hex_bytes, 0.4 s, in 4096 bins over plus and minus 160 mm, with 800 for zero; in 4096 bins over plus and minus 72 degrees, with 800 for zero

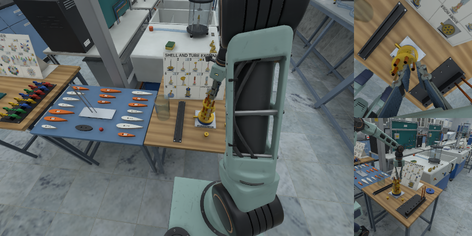R 196 502 518, 0 100 0, 59 0 80, 19. Base. Camera 704, 0 81 59, 100 0 0

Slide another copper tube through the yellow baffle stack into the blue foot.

7DB81D6B57FF800815DD9800800800
